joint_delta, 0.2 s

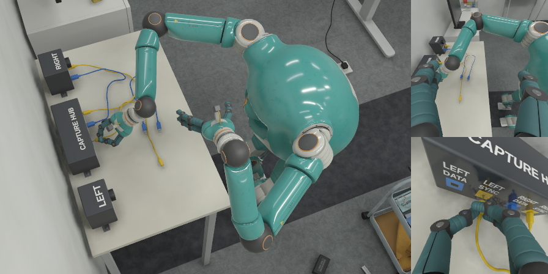R joints 109 58 -89 103 -137 72 -28, 663 -172 46, 70 -15 -70, 20 -89 40, 0, tips 0 -8 143, 12 -5 141, -12 12 146. L joints 91 54 -3 119 -64 84 -93, 368 45 383, -2 -88 -47, -100 6 -7, 126, tips 0 75 145, 12 -74 147, -12 -74 147. Torso joints 393. Base. Camera 696 732 1621, -21 -43 -88, -92 39 3

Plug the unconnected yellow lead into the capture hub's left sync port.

R499493501478503490488500t500525485i500485490m500465478 L500499499498500500498500 B500500500
